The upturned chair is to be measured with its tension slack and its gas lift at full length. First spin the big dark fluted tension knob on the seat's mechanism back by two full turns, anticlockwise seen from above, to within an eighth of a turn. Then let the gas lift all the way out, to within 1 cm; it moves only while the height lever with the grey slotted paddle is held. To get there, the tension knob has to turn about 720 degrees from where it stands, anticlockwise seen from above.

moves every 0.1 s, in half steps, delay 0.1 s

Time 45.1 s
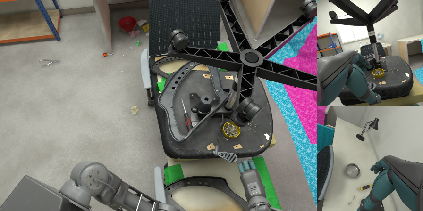C561 R526673181500600500589500454096t515488623i521606624m504606625r487607622e437653137 L583730302526582551532542415074t515498624i521409625m504409625r487408622e499743263

hold
hold
hold
hold
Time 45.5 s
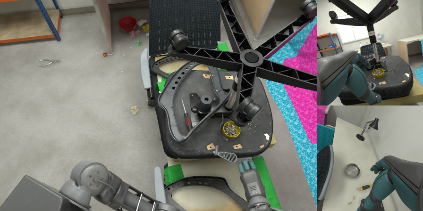C561 R526673181500600500589500454096t515488623i521606624m504606625r487607622e437653137 L583730302526582551532542415074t515498624i521409625m504409625r487408622e499743263

done
